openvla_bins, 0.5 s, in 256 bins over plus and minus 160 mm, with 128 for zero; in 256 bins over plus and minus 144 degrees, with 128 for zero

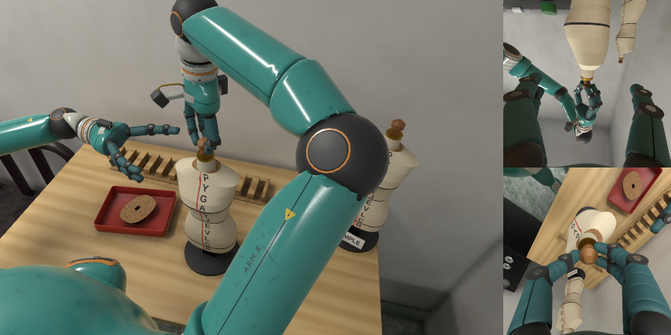R -90 -48 660, -5 71 71, -46 -64 61, 18, tips 0 -17 145, 12 17 146, -12 18 146. L -205 -36 732, 94 28 -22, 35 -65 67, 126, tips 0 75 146, 12 -74 147, -12 -74 146. Base. Camera 834, 5 -71 -70

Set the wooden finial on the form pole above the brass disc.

127 127 128 126 165 165 6 128 133 125 128 124 126 128 124 126 128 128 128 128 128 128 254 128 128 128 128 128 128 128 128 128 128 128 128
